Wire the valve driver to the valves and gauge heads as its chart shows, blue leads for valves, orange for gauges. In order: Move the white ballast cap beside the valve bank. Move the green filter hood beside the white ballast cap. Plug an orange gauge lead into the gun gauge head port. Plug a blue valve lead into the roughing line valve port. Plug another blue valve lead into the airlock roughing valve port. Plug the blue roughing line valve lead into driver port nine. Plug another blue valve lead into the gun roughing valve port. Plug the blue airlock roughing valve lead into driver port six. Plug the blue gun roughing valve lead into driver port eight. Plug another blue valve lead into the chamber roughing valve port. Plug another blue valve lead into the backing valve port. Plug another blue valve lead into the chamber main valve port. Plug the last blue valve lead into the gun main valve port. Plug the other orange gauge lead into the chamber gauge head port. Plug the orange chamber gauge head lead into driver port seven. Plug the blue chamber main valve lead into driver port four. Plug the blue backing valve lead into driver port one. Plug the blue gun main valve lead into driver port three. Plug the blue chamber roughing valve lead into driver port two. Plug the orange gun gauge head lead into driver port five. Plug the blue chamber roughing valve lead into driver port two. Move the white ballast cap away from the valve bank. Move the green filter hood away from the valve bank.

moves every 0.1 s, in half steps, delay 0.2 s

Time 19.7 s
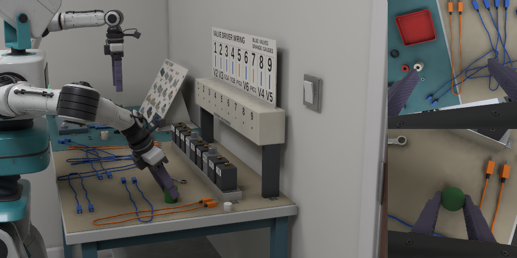C514 R485644658541588525551500414039e437559574 L429592810500600500521500402128e354530813

R564460462
R581478451
R587494446e496494496
R589498446
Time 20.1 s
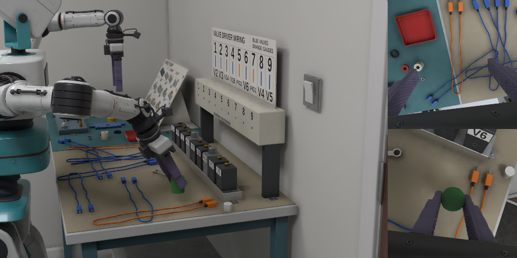C514 R498635650540588525551501414039e434556571 L429592810500600500521500402128e354530813

R591498450
R594502462
R595504482
R593510512
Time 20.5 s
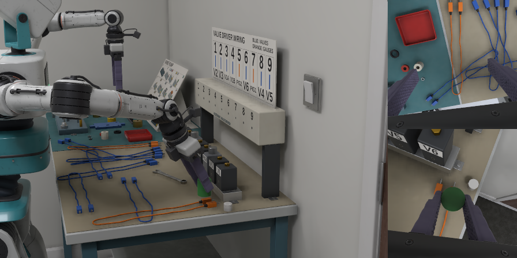C514 R515635640540588525551501414039e437557573 L429592810500600500521500402128e354530813

R584522534e555512577
R558538534498500498500
R532546522
R513536509
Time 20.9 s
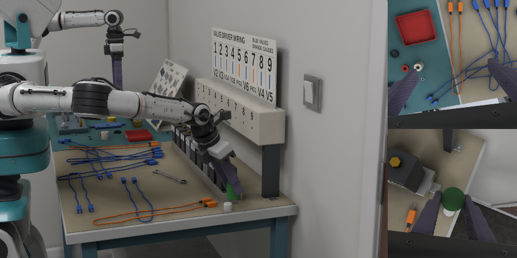C514 R535639643540588525551501414039e448560588 L429592810500600500521500402128e354530813

R504520502500500498510
R500508502500500500509
hold
hold
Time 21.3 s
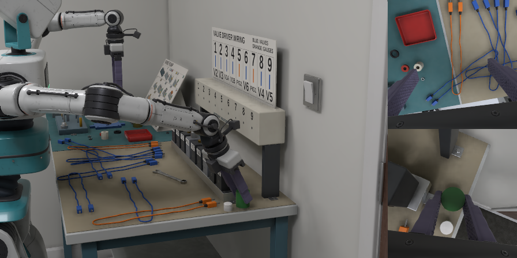C514 R537646645540588524551500414039e449563590 L429592810500600500521500402128e354530813

R500496500
R498478498
R492456499
R472444502502504496500
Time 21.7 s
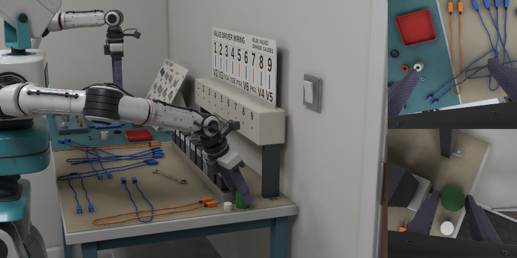C514 R537644645540588524551500414048e449562590 L429592810500600500521500402128e354530813

R448444507505506492500
R427464513507508487500e460468445
R415484518507512486500
R409494522509512485500
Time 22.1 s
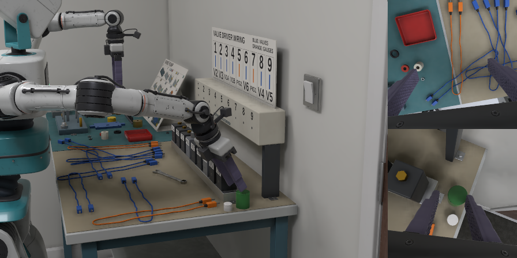C514 R527633646547584525547500412048e442555580 L429592810500600500521500402128e354530813

R415500522509510485500
R443524518505508490500
R475546514504504496500
R493544511
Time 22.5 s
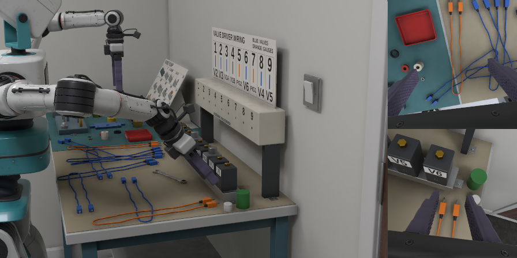C514 R510632651558578525541499409048e436558572 L429592810500600500521500402128e354530813

R500528504
R502512502500500500500
hold
hold
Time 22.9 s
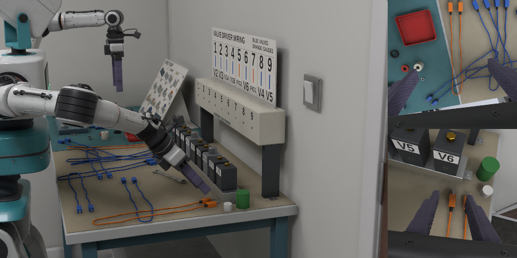C514 R509640652559577525540500408048e437561573 L429592810500600500521500402128e354530813

hold
R502500498500500500475
hold
R502500498
hold
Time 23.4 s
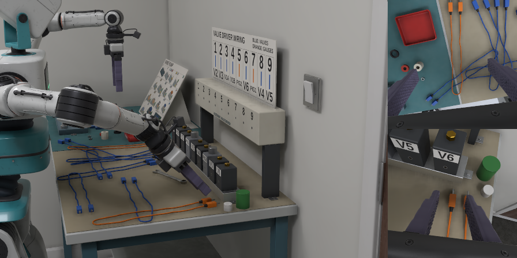C514 R509640652559577525540500408048e437561573 L429592810500600500521500402128e354530813

hold
hold
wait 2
R506518502
R510536503
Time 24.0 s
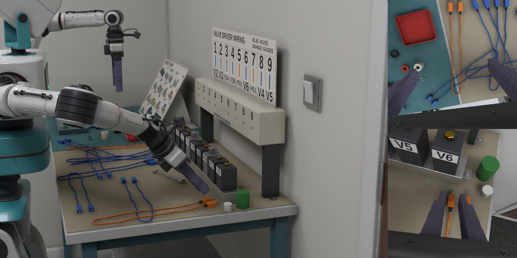C514 R509640652559577525540500408023e437561573 L429592810500600500521500402128e354530813

R508538503e511514511
R504528504e509508509
R500516502e504508504
R500508500500500498500e500502500
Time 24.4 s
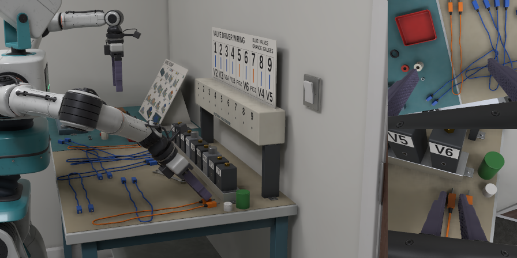C514 R511647652559577525540500408023e440564576 L429592810500600500521500402128e354530813

hold
hold
hold
R500500500500500500477
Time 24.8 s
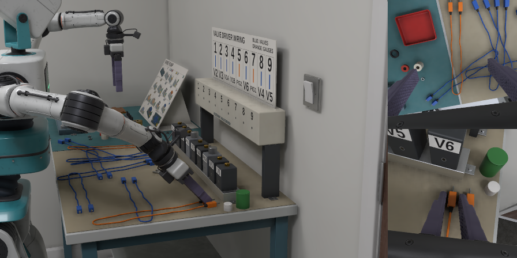C514 R511649653559576525540500408023e440564576 L429592810500600500521500402128e354530813

hold
hold
hold
hold
hold
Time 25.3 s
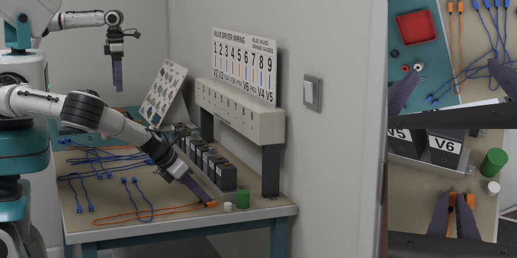C514 R511649653559576525540500408013e440564576 L429592810500600500521500402128e354530813

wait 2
R496476498
R494450500500502500500
R489428511500504500500
R482420525500506500500
R478442556500508500500e524470532
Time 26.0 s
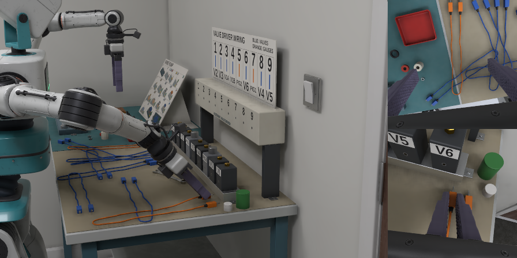C514 R510639653560576525538500408013e438560574 L429592810500600500521500402128e354530813

R477472584500508500500e546476563
R478492596500508500500
R477498600500506500500
R477500600500506500500
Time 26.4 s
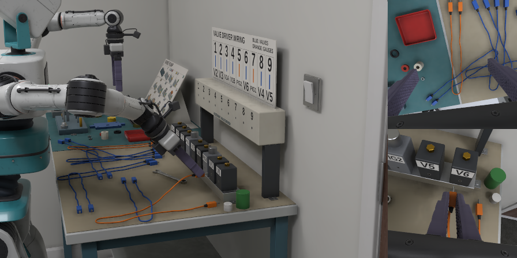C514 R505631667561576522533500406013e447556586 L429592810500600500521500402128e354530813

R478506596500506500500e539504600
R491520579502504500500e526506586
R504530558502504500500e516516565
R510528531e510522535
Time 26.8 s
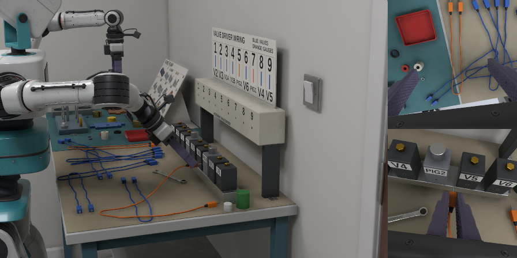C514 R501633690562576518528500404013e455557607 L429592810500600500521500402128e354531813

R511520511
R506512502
hold
R500500500
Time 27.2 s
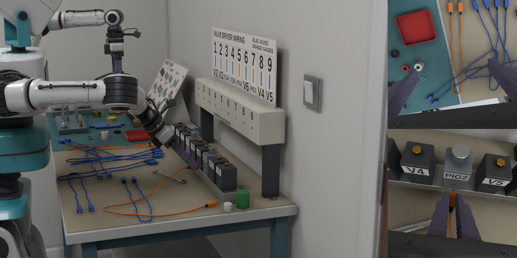C514 R503637695562576517527500404013e457561612 L429592810500600500521500402128e354529814

hold
R500500498500500498500
R502500500500500496500
R504500500502500494500
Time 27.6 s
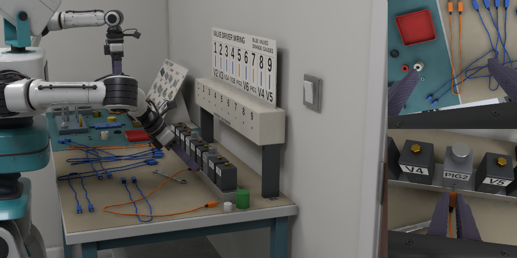C514 R503638695563576518527500404013e457561612 L429592810500600500521500402128e354530814

R508500501
R510500501
R510500503
R510500503
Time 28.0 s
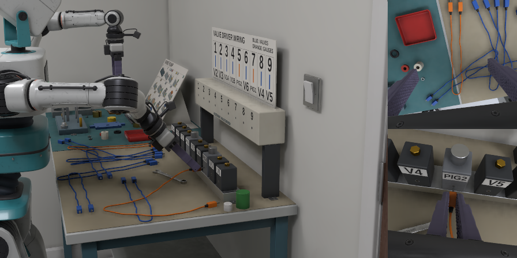C514 R505638695565574518527500404013e457562612 L429592810500600500521500402128e354530814

R514500503
R516500505
R516500505
R516500505
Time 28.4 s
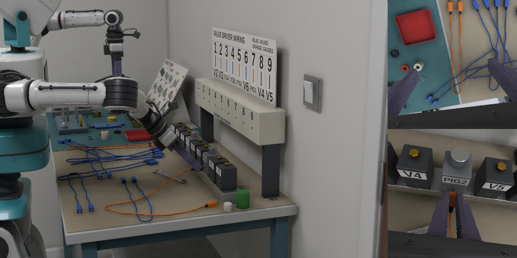C514 R506638695564575518527500404013e457562613 L429592810500600500521500402128e354529814

R520500505
R522500507
R520500505
hold
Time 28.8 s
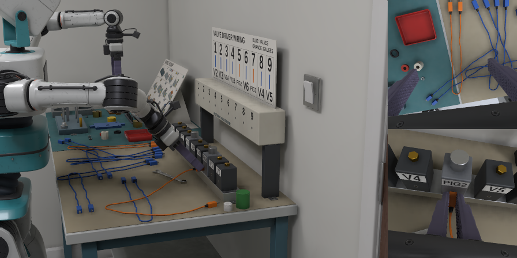C514 R508638696564575518527500404013e457562613 L428592810500600500521500402128e354530814

hold
R506500502
R498500498502500496510
R496500498
hold
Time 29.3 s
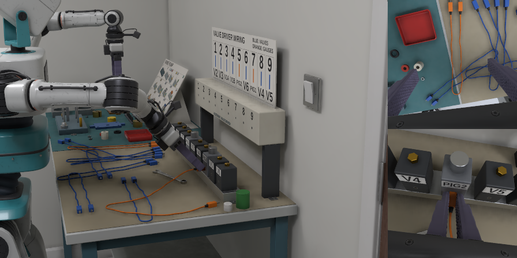C514 R508638696564574518527500404013e457562613 L429592810500600500521500402128e354530814

hold
hold
hold
R498496498
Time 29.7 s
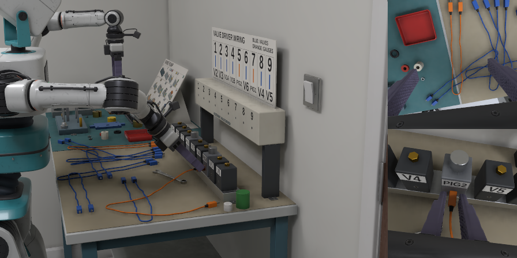C514 R507638696565574518527500404023e457562613 L429592810500600500521500402128e354530814

R488480497e498480496
R474462494500496500500 Le500500500
R462460495498484502500
R454466499498474502500
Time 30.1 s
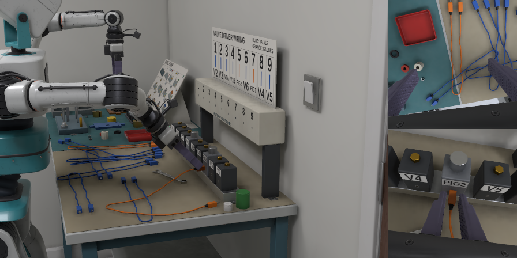C514 R504633695565574519529500404023e456558611 L429592810500600500521500402128e354530814

R456486501500468502500
R462496505500464500500
R464502504500464500500
R464502504500466502500
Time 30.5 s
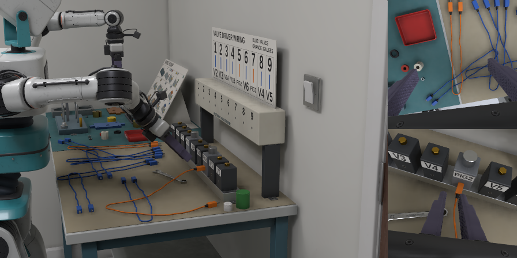C514 R495629695558574533550500414023e454555601 L429592810500600500521500402128e354530814

R464502504500466502500
R464500504498464500500
R464502502498464502500
R464502504500466502500
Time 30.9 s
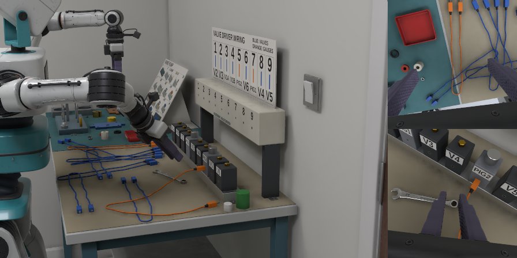C514 R486629696547575547572499430023e450554593 L429592810500600500521500402128e354530814

R462502503500466502500
R462502503498464500500e489472487
R462502503498464500500
R462502503498466502500
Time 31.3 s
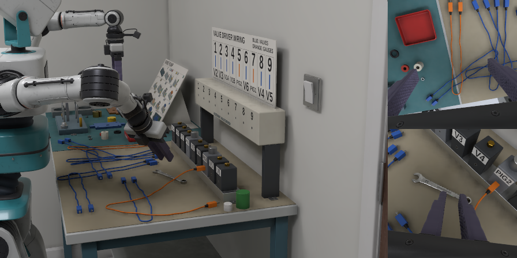C514 R478630697532575558588500452023e448550589 L429592810500600500521500402128e354530814

R462502501500466502500e494488494
R462502501500464500500e495506490
R462502499498464500500
R462502499498464500500
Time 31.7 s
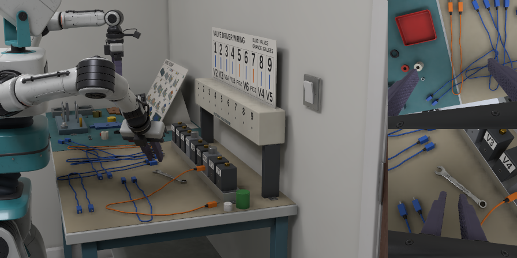C514 R470630697515576564597500477023e446547588 L429592810500600500521500402128e354529814

R460502501500464500500
R460502499500464500500
R462504499498464500500
R462510501498466500500
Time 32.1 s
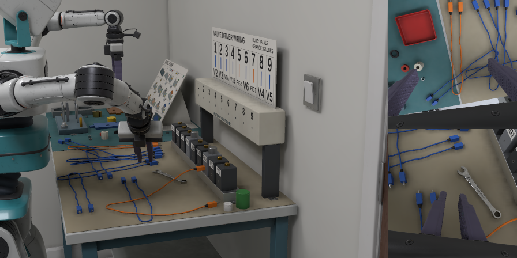C514 R461630697497576565600500504023e446552585 L429592810500600500521500402128e354530814

R468530508500474500500e511524513
R477548514500482500500e516526523
R487544511e513520521
R494528506
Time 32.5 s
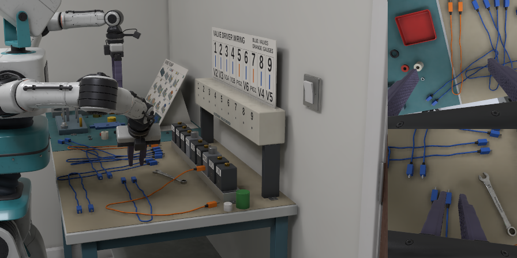C514 R454636699484577562597500525023e448558589 L429592810500600500521500402128e354530814

R498514502
R500506500500500500500
hold
hold
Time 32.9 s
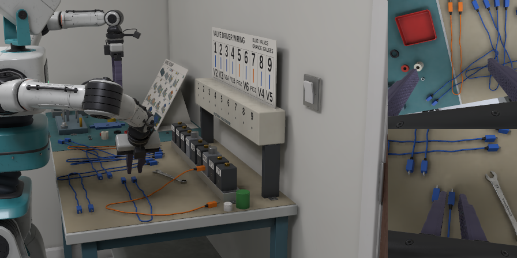C514 R453640700483577562597500526023e449560590 L429592810500600500521500402128e354529814

R497518510500498500500
R493538518500494500500
R495538516
R499526508
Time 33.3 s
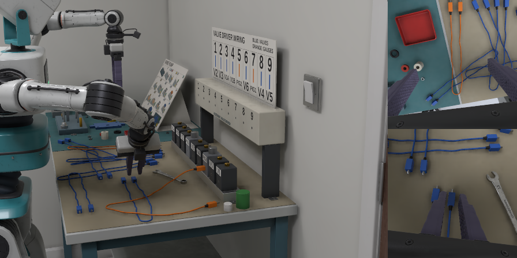C514 R453645702482577562596500528023e451563593 L429592810500600500521500402128e354529814

R500516502
R498508500
hold
hold
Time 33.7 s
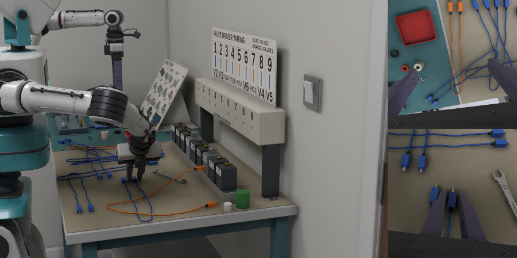C514 R452649703482577562596500528023e451565594 L429592810500600500521500402128e354529814

hold
R500500500500498500477
hold
hold
hold
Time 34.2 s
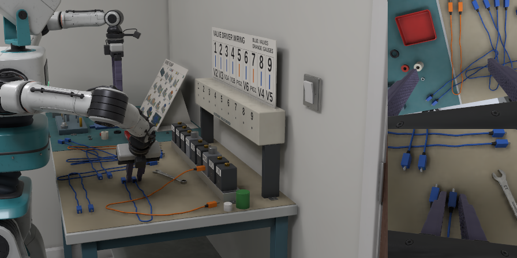C514 R452649703481577561596500529013e451566595 L429592810500600500521500402128e354529814

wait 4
R502488500500508500500
R504474500500518500500e498460496 Le500500498
R504460500500526500500
R506448502500530500500e491440493
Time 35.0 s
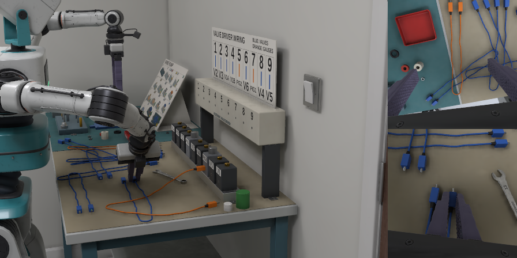C514 R453647703484577562597500525013e451561594 L429592810500600500521500402128e354529814

R506446502500532500500e489450491
R504446500500532500500e487456491
R506446500500532502500
R508448499500534502500
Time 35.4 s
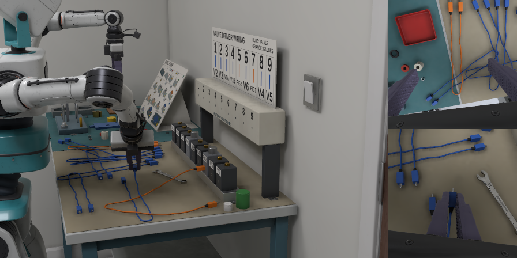C514 R454634703502576564600499499013e449549592 L429592810500600500521500402128e354529814

R514454497500534500500
R521464491500534500500
R533478484500534502500
R543490477500534500500
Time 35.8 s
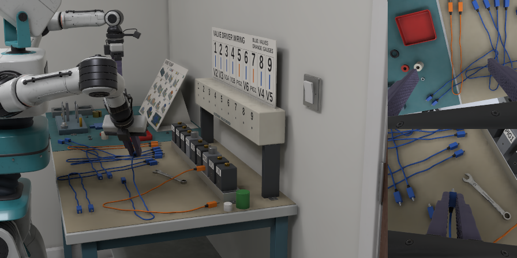C514 R456625702516577562597499476013e447546590 L429592810500600500521500402128e354529813

R548496473500534500500
R552498470500534500500
R552502470500534500500
R550502471500534500500e502506498
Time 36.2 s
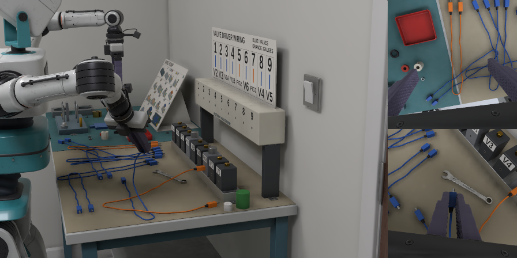C514 R466622697531577556587500452013e446548587 L429592810500600500521500402128e354529814

R550500471500532500500e500498500
R550500471500532498500
R550500469500534498500
R548500469500534500500
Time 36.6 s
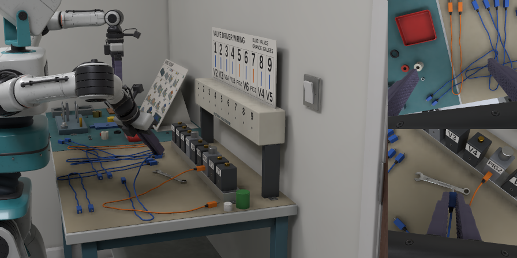C514 R479623689546576545570500429013e446549587 L429592810500600500521500402128e354530814

R546502469500532500500
R548500469500532500500
R550500469500534500500
R550504471500534500500
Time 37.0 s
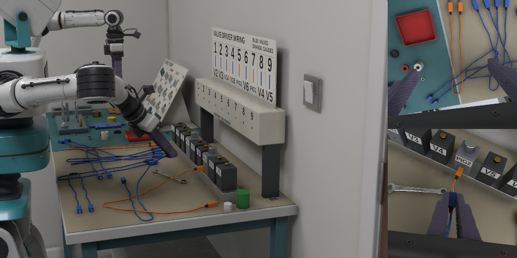C514 R488623683555576534552500415013e447551588 L429592810500600500521500402128e354529814

R553524476498528498500e516510529
R557548486498522498500e518516529
R552558499500512500500
R541556507
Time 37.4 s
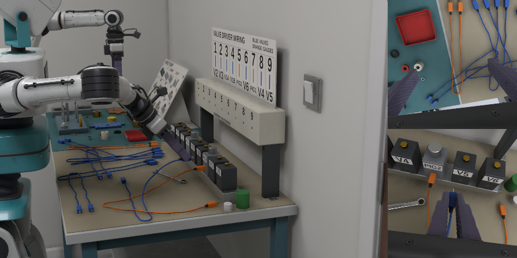C514 R500626677562576520531499405013e450553593 L429592810500600500521500402128e354529814

R527540508
R516522505
R508508503
hold
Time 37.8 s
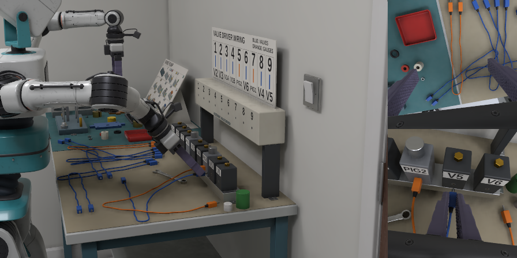C514 R508637678562577518528500404013e452558597 L429592810500600500521500402128e354529813

hold
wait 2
R502500500
R504500502502502498500
R506500502
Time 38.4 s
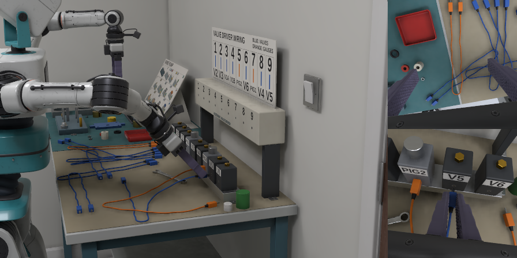C514 R509637678562576518528500404013e453559597 L429592810500600500521500402128e354529813

R508500501
R510500503
R510500503
R512500503
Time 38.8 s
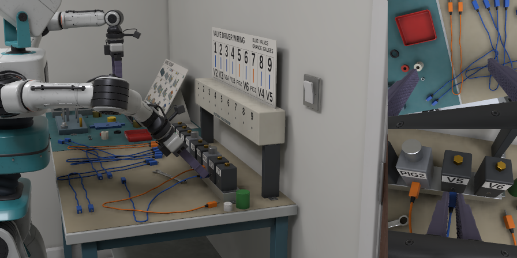C514 R510638678563576518527500404013e453559598 L429592810500600500521500402128e354529813

R516500505
R518500505
R520500505
R522500507
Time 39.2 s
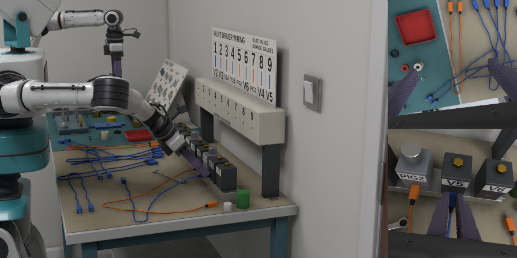C514 R511637679562577518527500404013e453559599 L428592810500600500521500402128e354529813

Re503496508
hold
hold
hold
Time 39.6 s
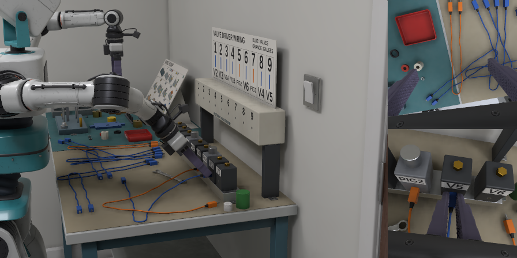C514 R513637679562577517527500404013e453558600 L428592810500600500521500402128e354529814

R506500502
R498500498502500496510
R496500498
hold
hold
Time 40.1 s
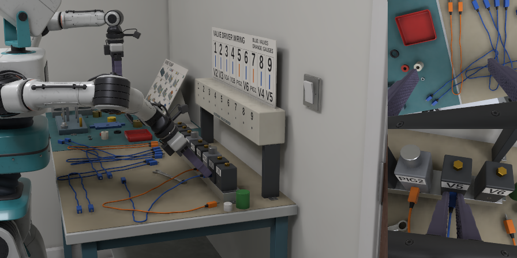C514 R513638679563576518527500404013e453559599 L429592810500600500521500402128e354529814

hold
hold
R498498500
R490482497
